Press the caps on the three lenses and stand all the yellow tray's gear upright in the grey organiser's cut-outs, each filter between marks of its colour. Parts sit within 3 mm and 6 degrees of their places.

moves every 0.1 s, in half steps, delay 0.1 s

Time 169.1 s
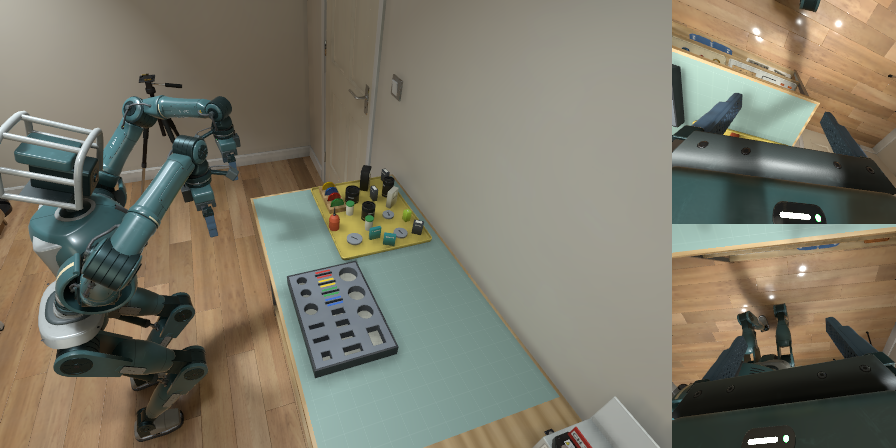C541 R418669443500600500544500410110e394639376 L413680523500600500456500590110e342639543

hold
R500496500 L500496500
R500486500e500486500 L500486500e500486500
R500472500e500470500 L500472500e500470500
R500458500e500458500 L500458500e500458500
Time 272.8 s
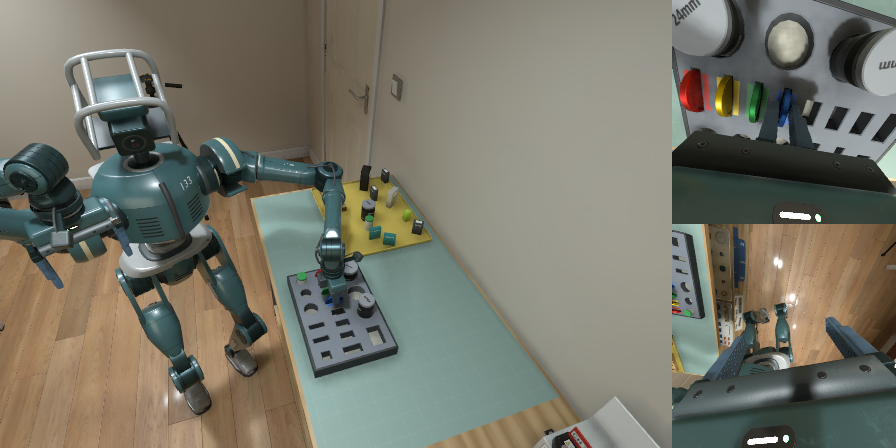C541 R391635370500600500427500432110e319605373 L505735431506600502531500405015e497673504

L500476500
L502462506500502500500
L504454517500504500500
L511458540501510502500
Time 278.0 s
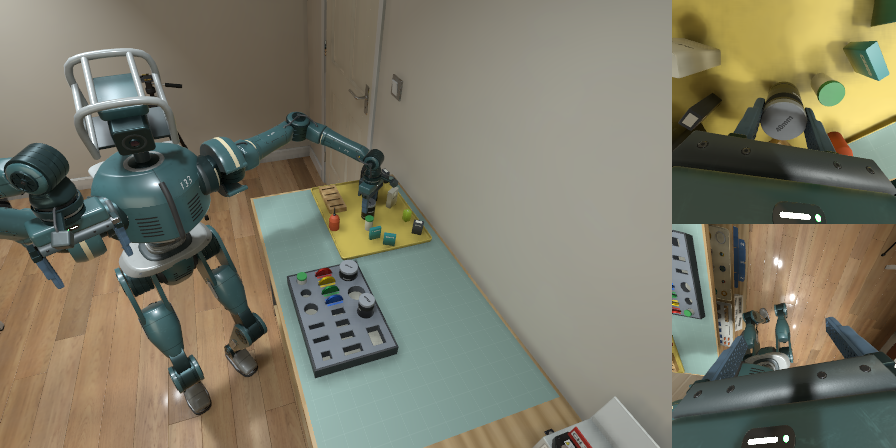C541 R391635370500600500427500432110e319605373 L536729540500600501444501417052e467659564

L497428481
L495444458e503506498
L492460427e514508489
L488466403e524508482
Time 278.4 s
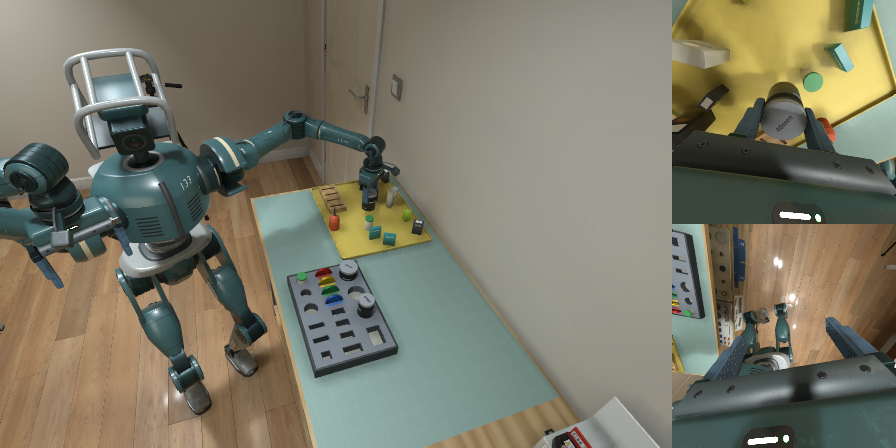C541 R391636370500600500427500432110e319605373 L535716535500600501445501417052e467659563

L485474391500500500500
L484478389
L483484388
L484486389
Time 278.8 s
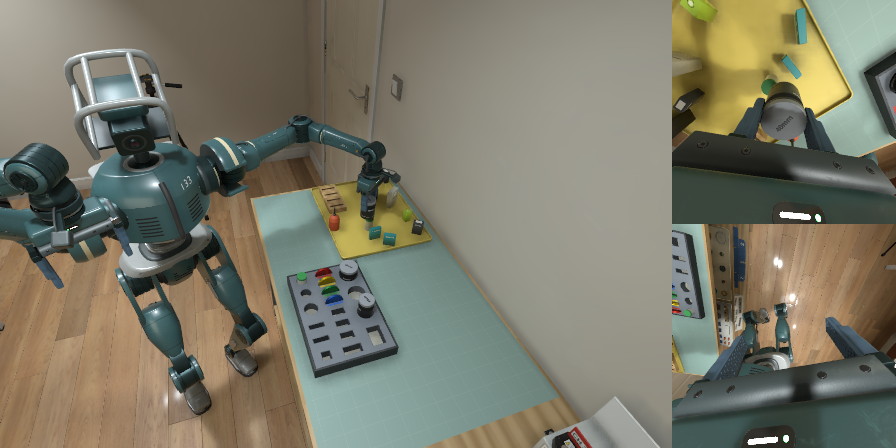C541 R391635370500600500427500432110e319605373 L532711512500600501445501417052e475660557

L483488388
L485490386
L484492389
L484494389
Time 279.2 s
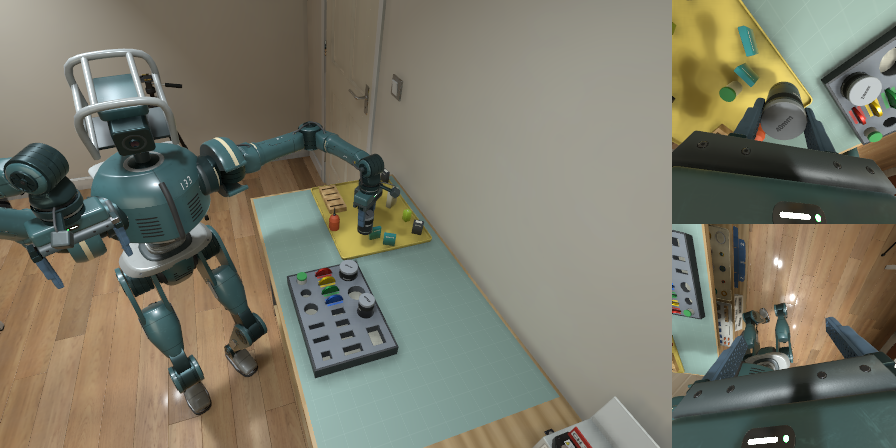C541 R391635370500600500427500432110e319605373 L529709489500600501445501417052e484662545

L483498388
L485500386
L486504388e537502420
L484508389e532500416
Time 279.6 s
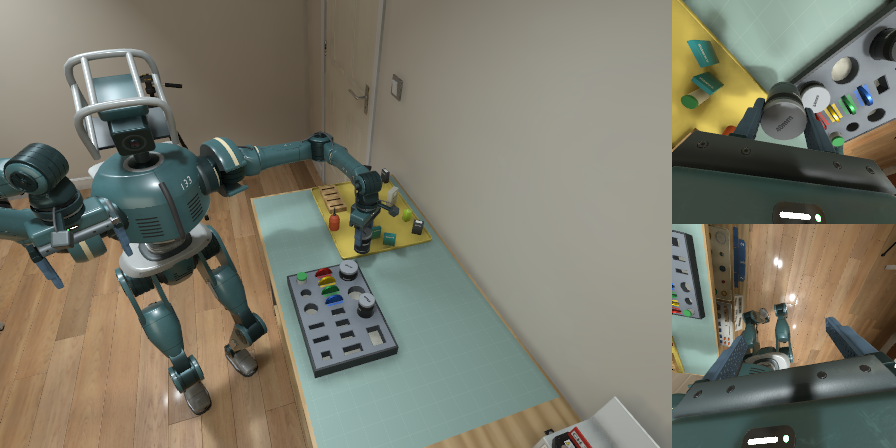C541 R391635370500600500427500432110e319605373 L525709466500600501445501417052e493664529

L484518392
L485528398
L488542422
L493552452
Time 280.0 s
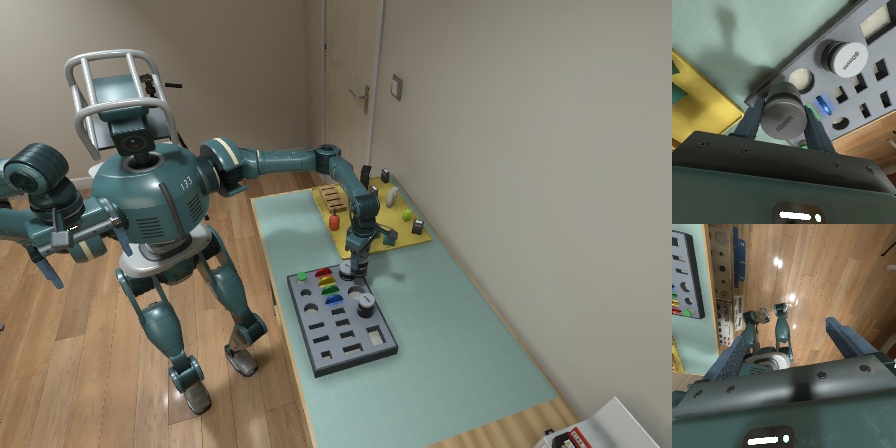C541 R391635370500600500427500432110e319605373 L522714444500600501445501417052e497666512

L499546479
L500534493
L500516500
hold
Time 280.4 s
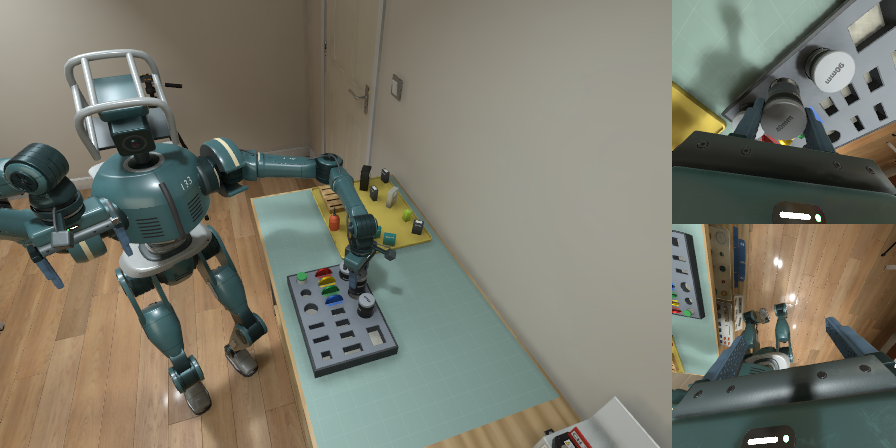C541 R391635370500600500427500432110e319605373 L522723439500600501445501417052e497669509

hold
L500498500
hold
L500504500
L500508500499500498500
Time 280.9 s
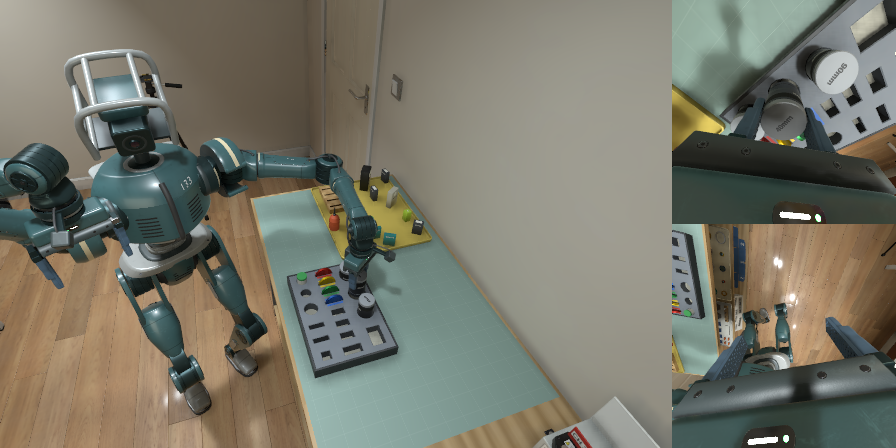C541 R391635370500600500427500432110e319605373 L522723440500600501445501417052e497669510

L500512500
L500514500
L501520502
L500526500
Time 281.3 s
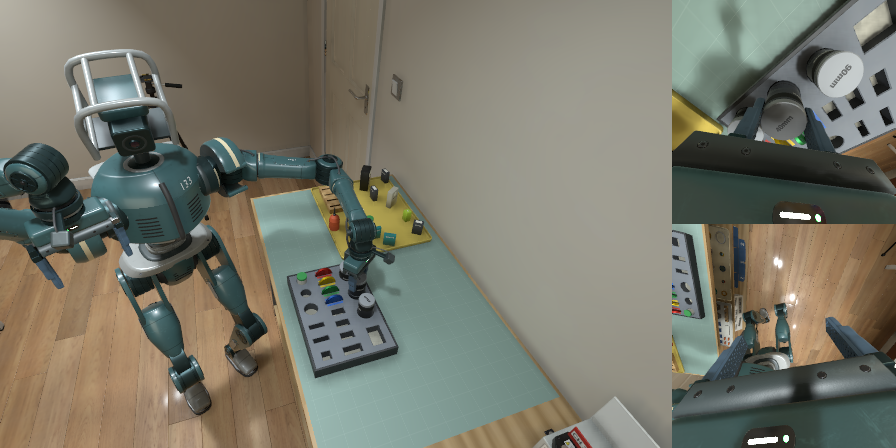C541 R391635370500600500427500432110e319605373 L522726439501600500445501417052e497670510

L500528500
L500526500
L500518500
L500512500
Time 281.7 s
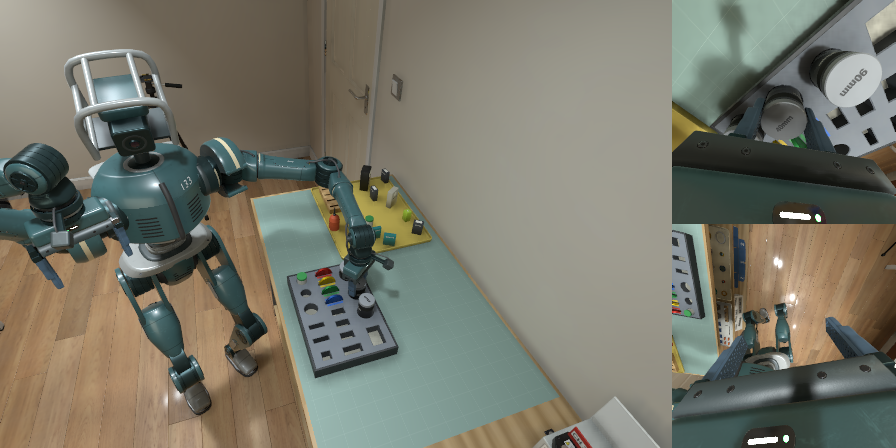C541 R391635370500600500427500432110e319605373 L522732440501600500445501417052e497672510

hold
hold
hold
L500502500500500500510
L500502500500500500509
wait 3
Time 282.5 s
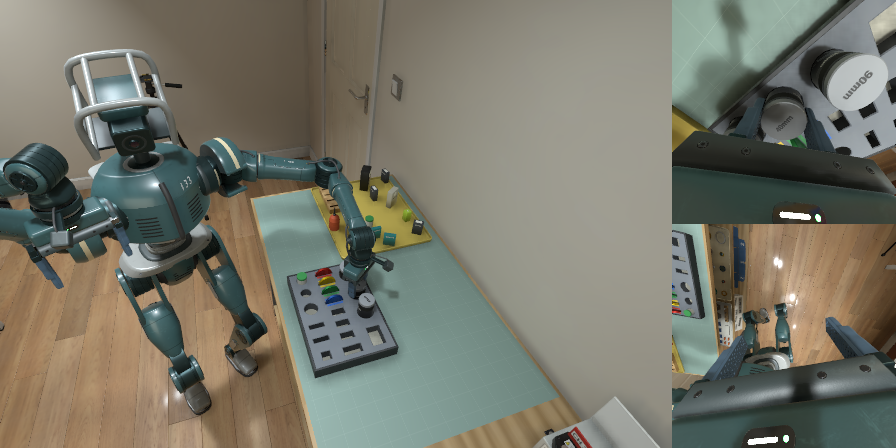C541 R391635370500600500427500432110e319605373 L522733440501600500445501417052e497672510

hold
hold
hold
L500490500
L500476500
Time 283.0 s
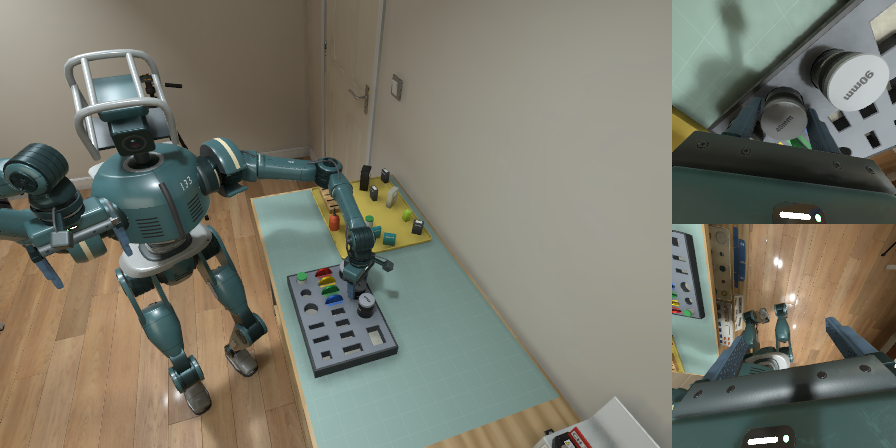C541 R391635370500600500427500432110e319605373 L522733440501600500445501417061e497672510

L500460500
L499446503
L501446521
L508454550
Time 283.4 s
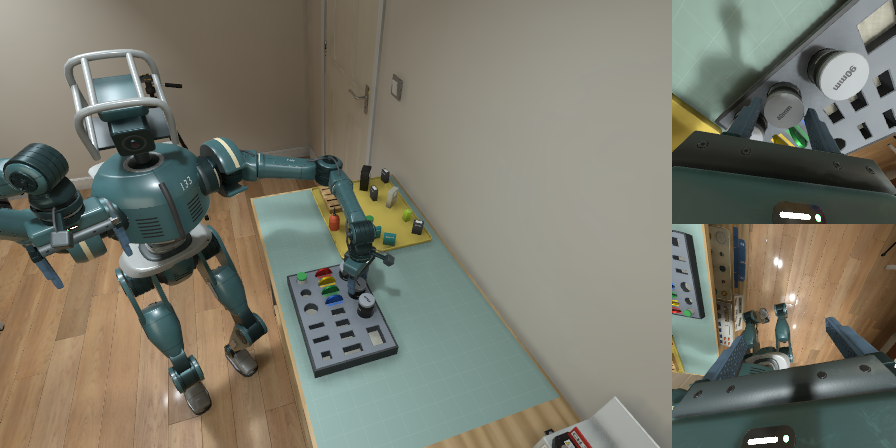C541 R391635370500600500427500432110e319605373 L522724440501600500445501417061e497669511

L513470577
L516482596
L517490605500500500486
L517496605
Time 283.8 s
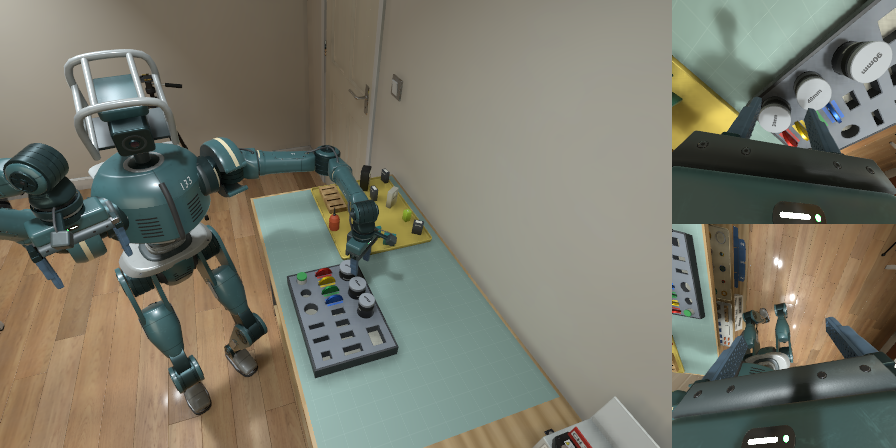C541 R391635370500600500427500432110e319605373 L525718457501600500445501417061e493666527

L518498607
L518502607
L518504607
L517506605
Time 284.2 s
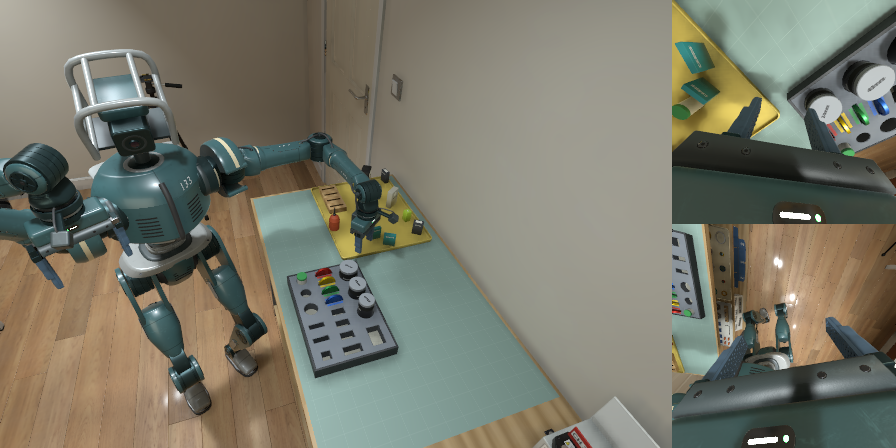C541 R391635370500600500427500432110e319605373 L528718479501600500445501417053e486664543

L518508607501500502500
L517510605
L517514605
L517518605
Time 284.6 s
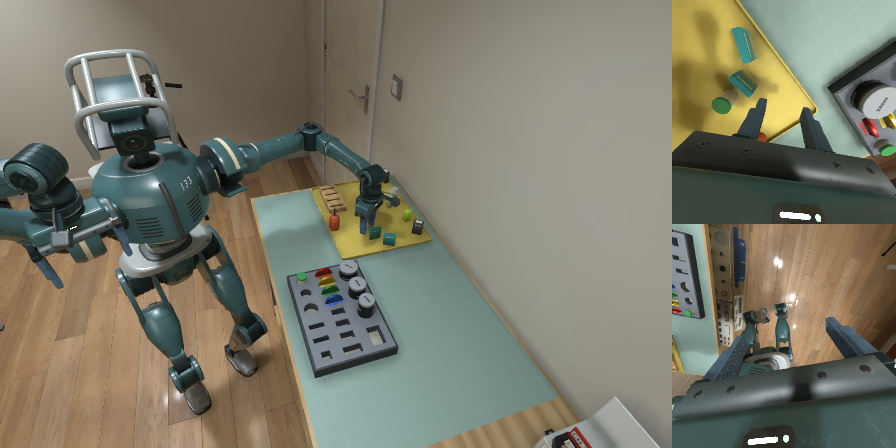C541 R391635370500600500427500432110e319605373 L532720501500600500445500417047e477661554

L517522601
L516526589
L511526566
L507526541
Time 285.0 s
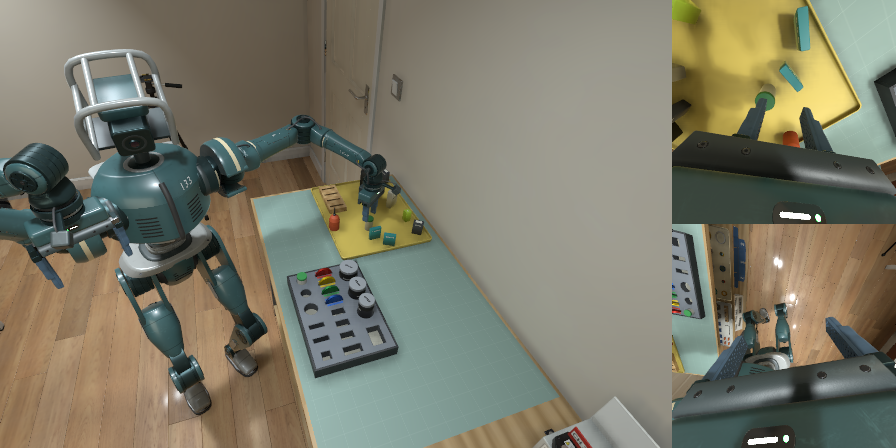C541 R391635370500600500427500432110e319605373 L535725521500600500445500417047e472659559

L502518518
hold
hold
L500500500
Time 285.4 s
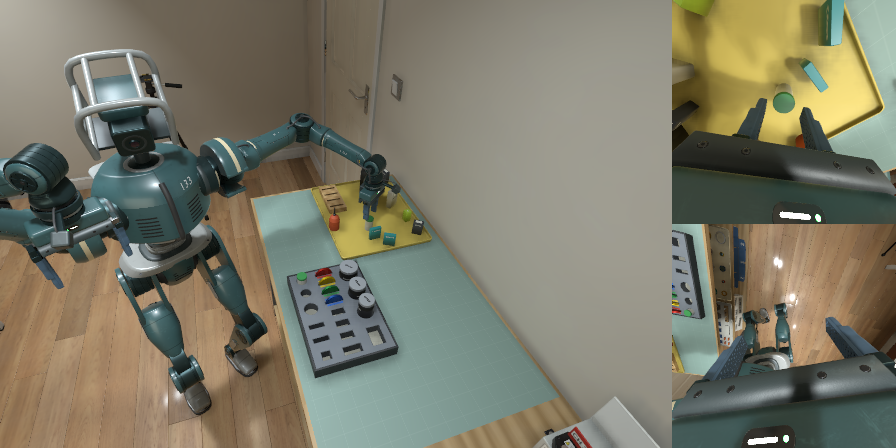C541 R391635370500600500427500432110e319605373 L536728525500600501445501417047e472658560

hold
L500506500
L502516499
L502528499
L502536499
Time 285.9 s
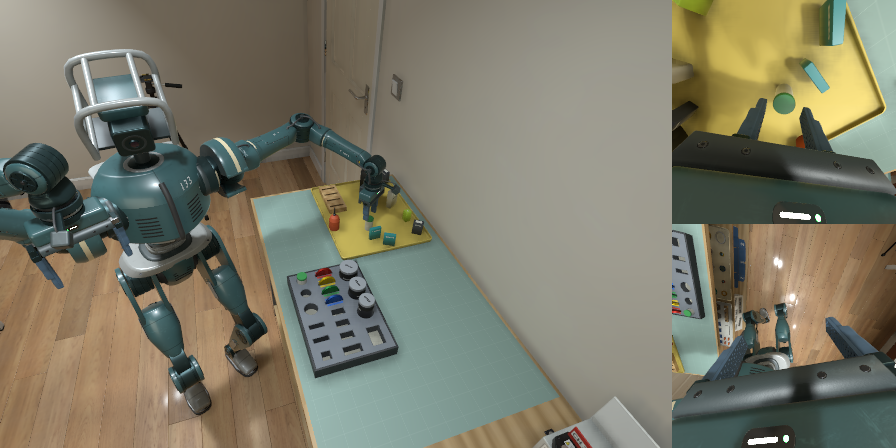C541 R391635370500600500427500432110e319605373 L536730525500600501445501417047e472659559

L500534500
L500524500
L500512500
L500504500
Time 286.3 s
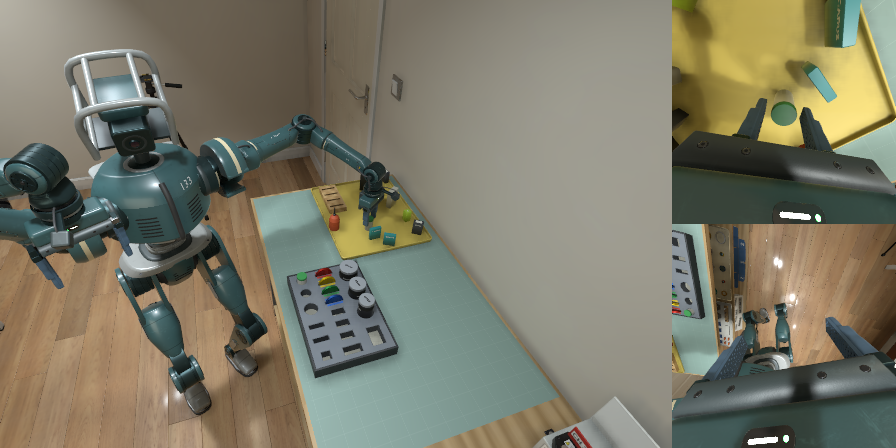C541 R391635370500600500427500432110e319605373 L536736525500600501445501417047e473659558

hold
L500500500500502500480
hold
hold
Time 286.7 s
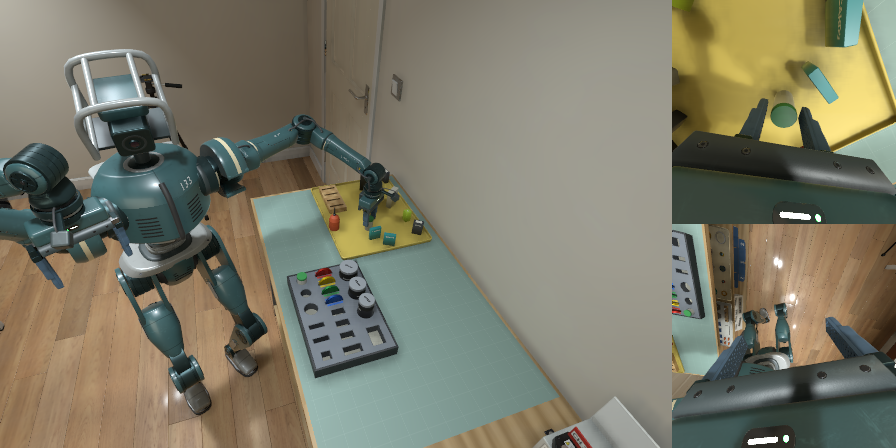C541 R391635370500600500427500432110e319605373 L536736525500600501444501417035e473659558

hold
hold
hold
L500500500500500500495
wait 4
L497486495
Re499500498 L491470486e493504507
L477460460
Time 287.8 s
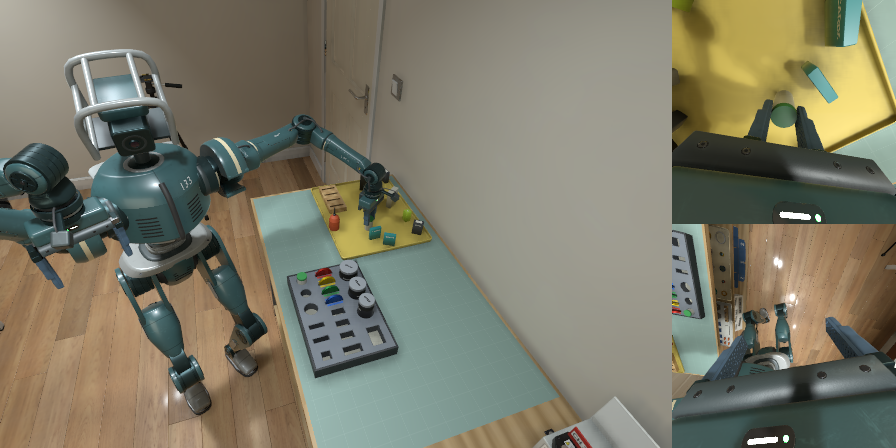C541 R391635370500600500427500432110e319605373 L536734524500600501444501417032e473659559

L460458433
L446460416
L443462406
L441470403
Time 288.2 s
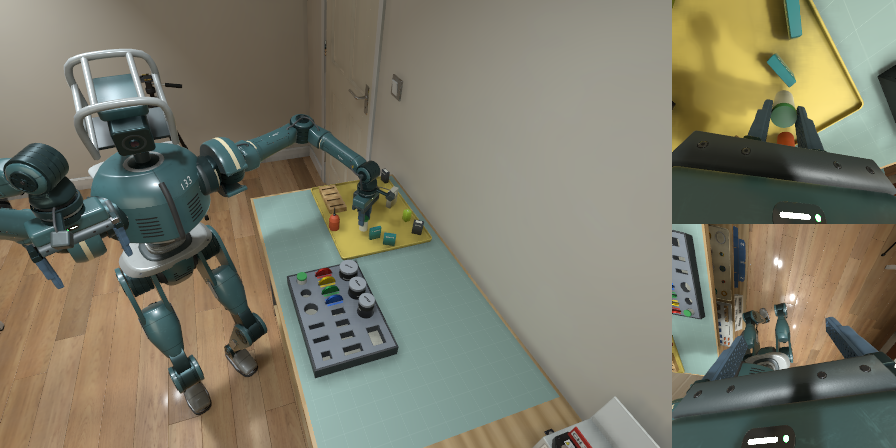C541 R391635370500600500427500432110e319605373 L527726510501600501444501417032e473659559

L442474404
L439476404
L439478404
L441480403
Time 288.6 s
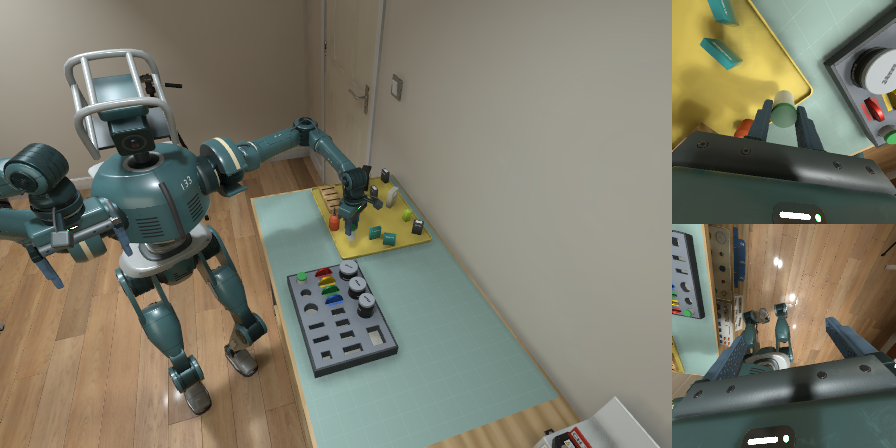C541 R391635370500600500427500432110e319605373 L515720490501600501444501417032e478661553

L441484403
L441486403
L440488401e548510430
L440492401
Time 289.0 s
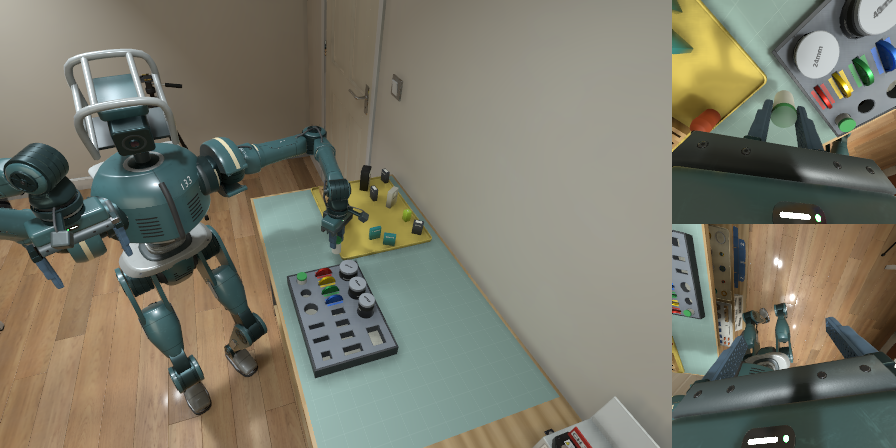C541 R391635370500600500427500432110e319605373 L502717469501600500444501417032e487664540

L438494402
L438502402
L442510404
L450524418e521516411
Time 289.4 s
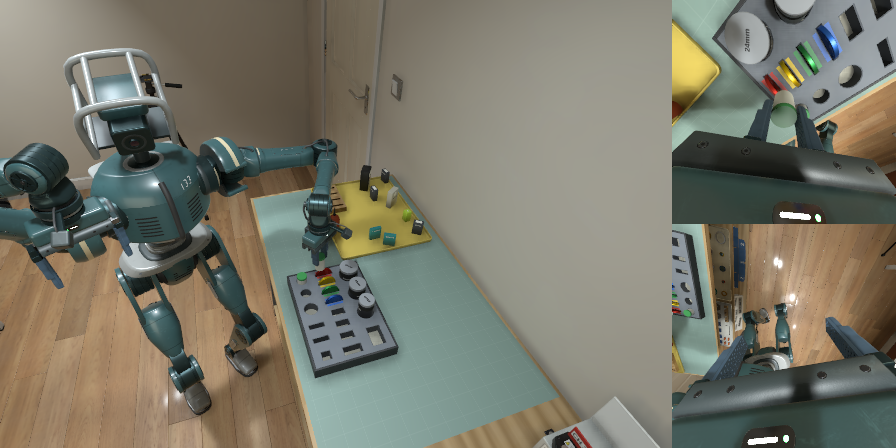C541 R391635370500600500427500432110e319605373 L491716452501600500444501417032e494666526

L458536434e513512428
L476538463e505516459
L493534485e500514486
L499520498
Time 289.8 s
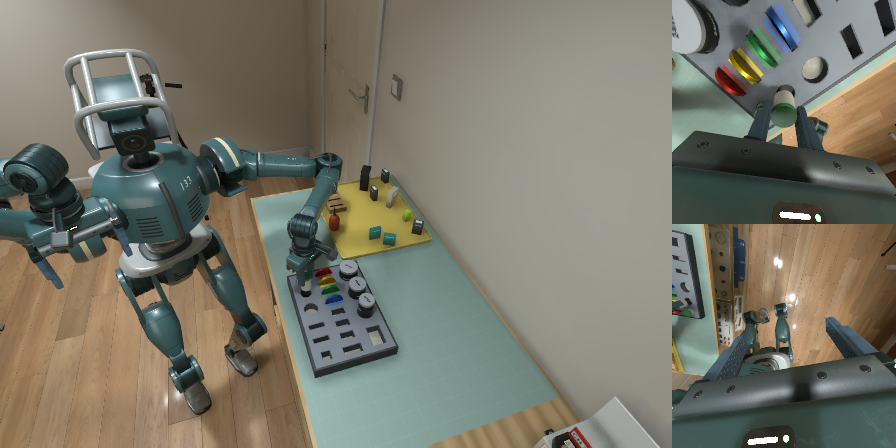C541 R391636370500600500427500432110e319605373 L482724438500600500444501417032e497670510

hold
L500500500
hold
hold
L501506502500498500500
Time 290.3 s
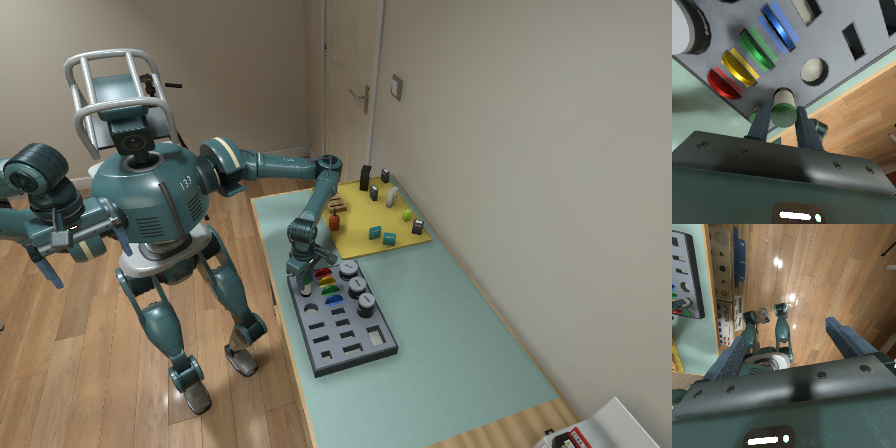C541 R391635370500600500427500432110e319605373 L482725437500600500444500417032e497670511

L499510503
L499514503
L500516500
L502522499
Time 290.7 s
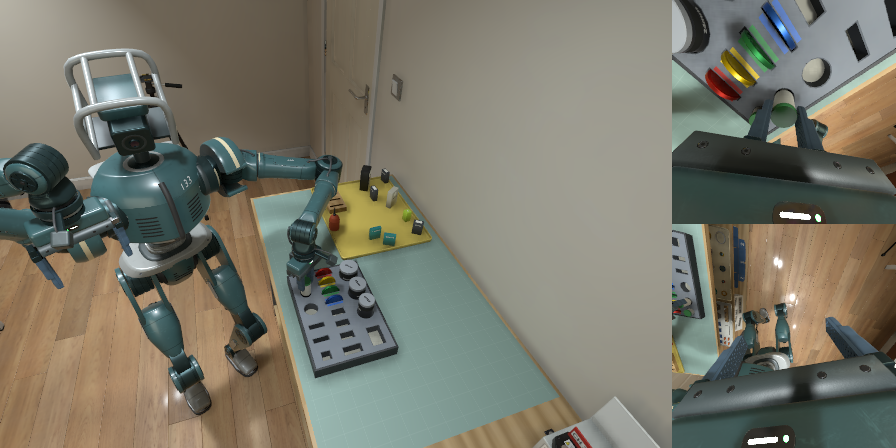C541 R391635370500600500427500432110e319605373 L482727438500600500445500417032e497671511

L500528500
L500530500
L500526500
L500520500
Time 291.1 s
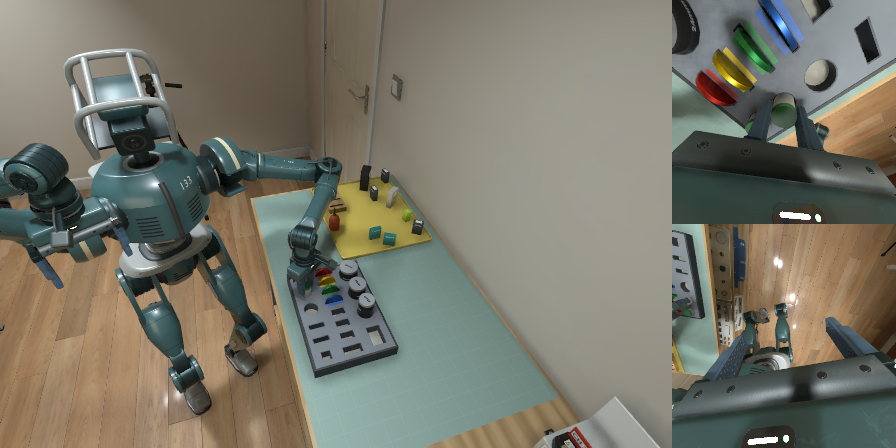C541 R391635370500600500427500432110e319605373 L482733438500600500445500417032e496674511

L500514500
hold
L500502500
hold
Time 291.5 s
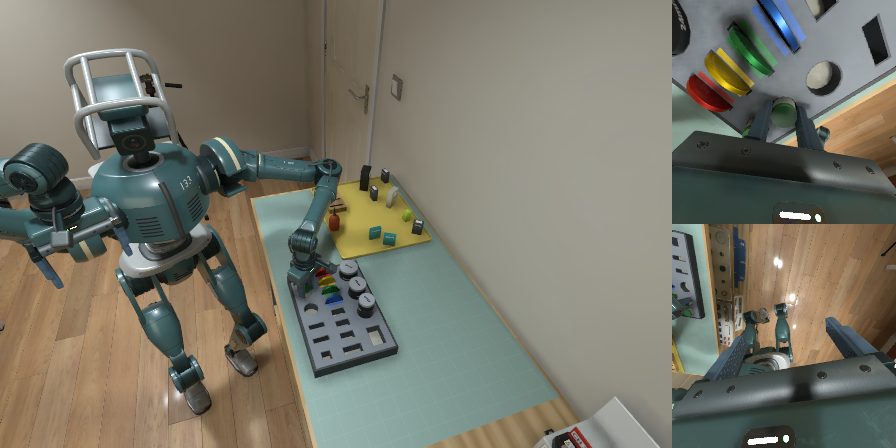C541 R391635370500600500427500432110e319605373 L482735438501600500445500417032e496674511

hold
L500502500500500500510
L500502500500500500509
hold
hold
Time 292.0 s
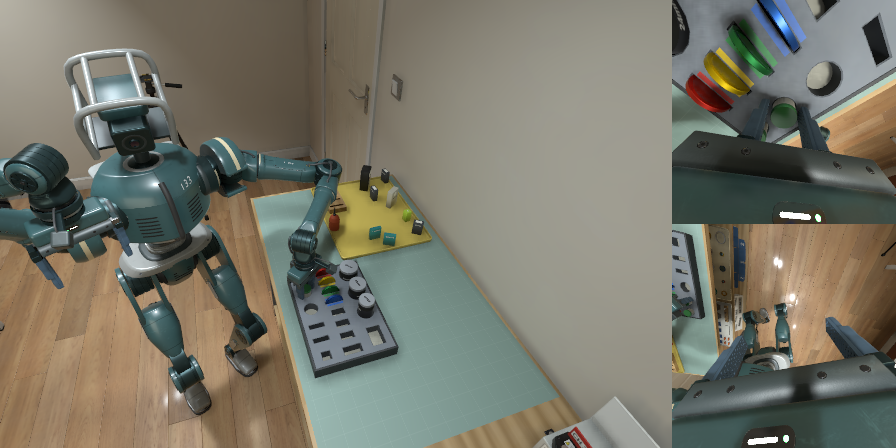C541 R391635370500600500427500432110e319605373 L482736438500600500445500417041e496674511

L500490500
L500474500
L502458506
L504450517
L511450543
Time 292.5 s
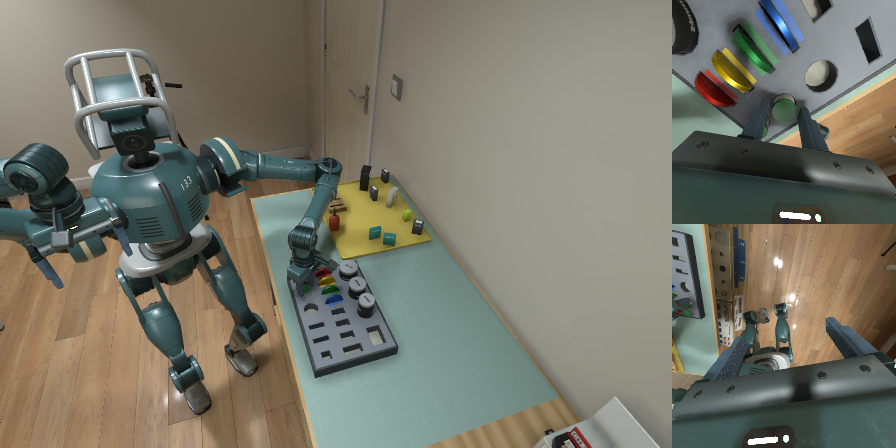C541 R391635370500600500427500432110e319605373 L482730439501600500445500417041e496672513

L517456575
L523460597
L524468605
L526474609500500500514
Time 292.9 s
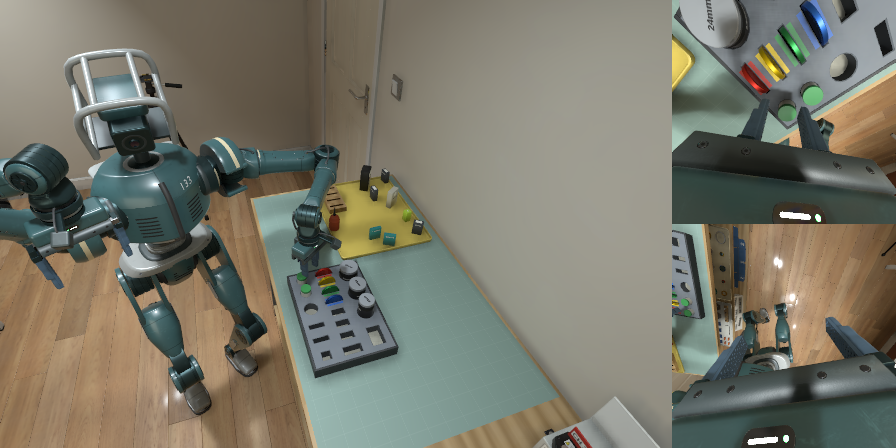C541 R391635370500600500427500432110e319605373 L486720454501600500445500417041e491666532

L525480610
L527482610
L527484610
L527486610
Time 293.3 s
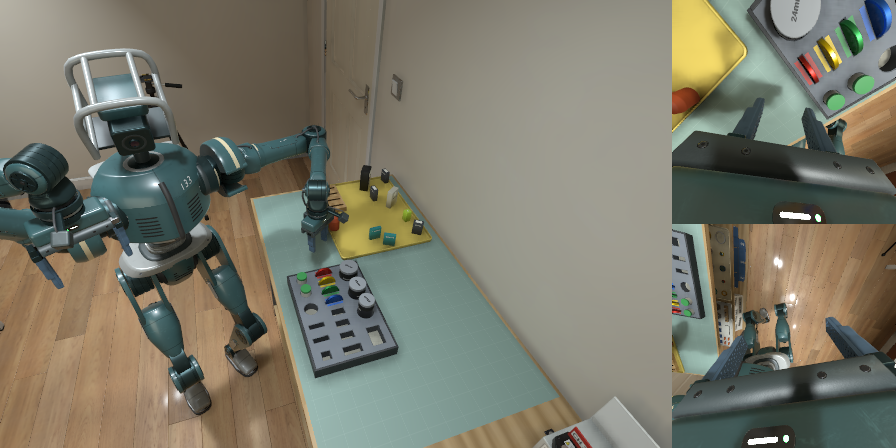C541 R391635370500600500427500432110e319605373 L492716477501600499445500417055e477660554

L525490610e418486573
L527496613
L527500613
L527506610
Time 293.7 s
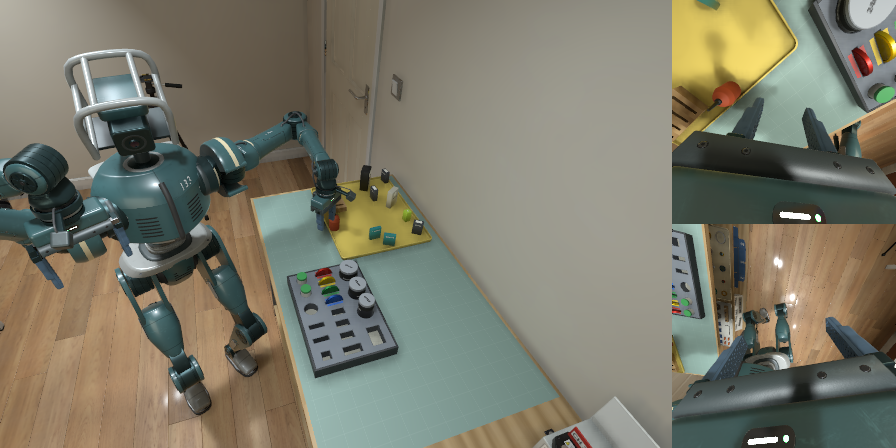C541 R391635370500600500427500432110e319605373 L497714501501600499445500417055e460657568

L526516609
L523532592
L515548564e471498511
L508550535e489504505
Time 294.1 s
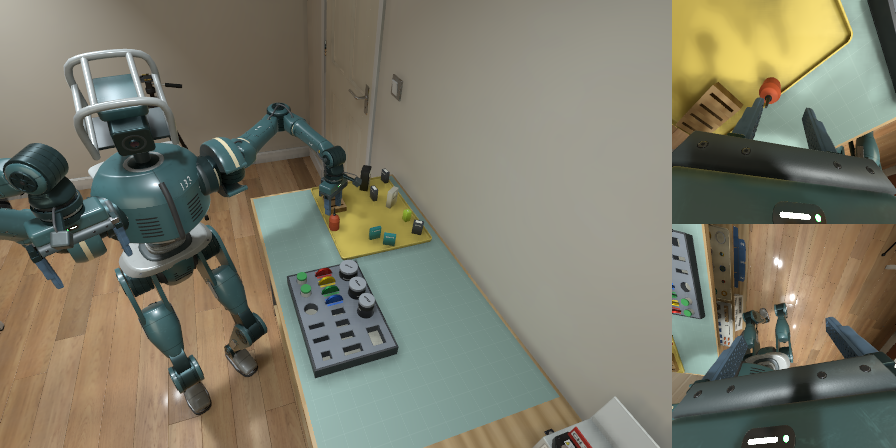C541 R391635370500600500427500432110e319605373 L502719521500600500445500417055e449655573

L503542512e502502499
L501528502e503502501
hold
hold
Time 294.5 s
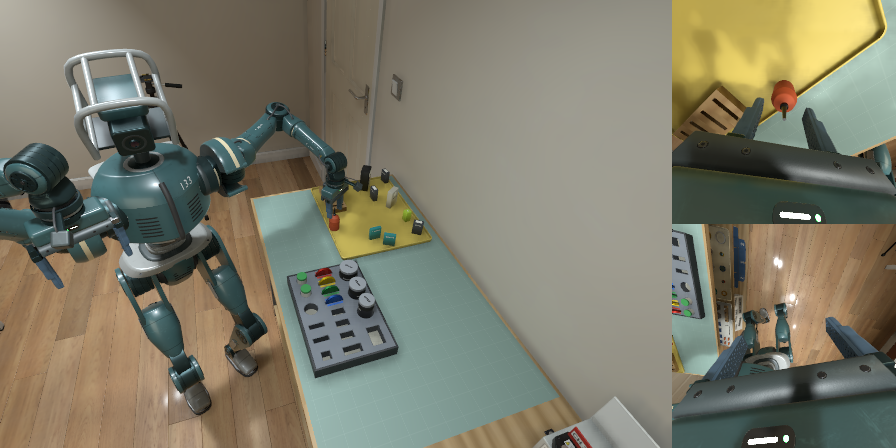C541 R391635370500600500427500432110e319604373 L503727524500600500445500417055e449655574

hold
L500500500
L500508500
L500520500503502501500
